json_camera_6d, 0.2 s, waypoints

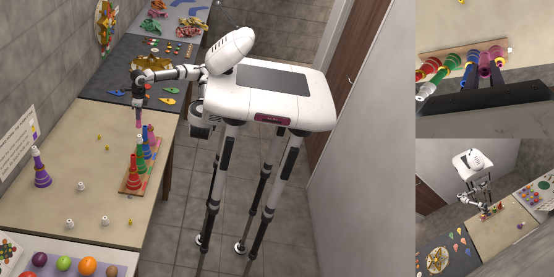R -358 -120 1768, -13 76 63, 5 -63 77, 25. Base. Camera 1301, 12 -76 -63
{"arm": {"position": [-0.358, -0.120, 1.768], "rotation": [-0.991, -0.127, -0.044, 0.047, -0.634, 0.772], "gripper": 0.025}, "base": [0.000, 0.000, 0.000]}

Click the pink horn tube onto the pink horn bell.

{"arm": {"position": [-0.336, -0.144, 1.791], "rotation": [-0.990, -0.133, -0.037, 0.056, -0.633, 0.772], "gripper": 0.015}, "base": [0.000, 0.000, 0.000]}
